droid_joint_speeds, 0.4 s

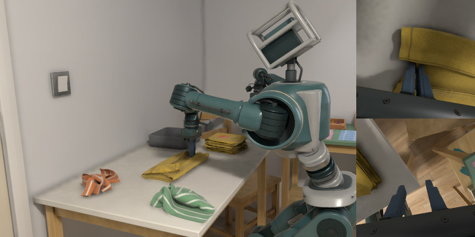R joints 119 106 -92 130 -79 115 -134, 241 -430 914, 0 0 -100, -35 -94 0, 38. L joints 102 -3 -111 76 -73 73 75, 453 -74 795, 1 1 -100, -1 100 1, 5. Torso joints 250. Base. Camera -171 1264 1237, 45 -87 -19, -89 -45 -4

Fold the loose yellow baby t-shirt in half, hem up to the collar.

[0.00, 0.00, 0.00, 0.00, 0.00, 0.00, 0.00, 0.65, 0.11, 0.20, 0.09, 0.19, 0.04, 0.00, -0.03, 0.94, 0.000, 0.000, 0.000, 0.000]
